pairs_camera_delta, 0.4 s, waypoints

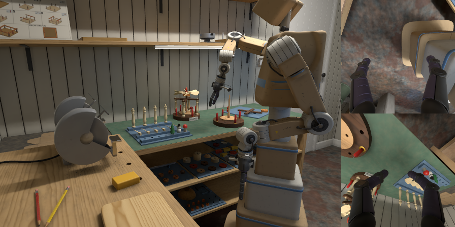R 268 -65 1468, -24 90 37, -49 21 -85, 45, tips 0 -31 146, 0 30 147. L 316 323 997, 2 97 24, 39 -23 89, 126, tips 0 75 146, 0 -74 147. Base. Camera 1263, -1 -97 -24

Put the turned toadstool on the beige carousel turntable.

R: position x=-1 y=+0 z=-2 grip=-1 thumb thumb_x=+0 thumb_y=+0 thumb_z=+0 index index_x=+0 index_y=+0 index_z=+0 | L: position x=-1 y=+1 z=-1 rotation rx=+0.1 ry=+0.0 rz=+0.0 | base forward=+65 left=+96 turn_left=+0.1
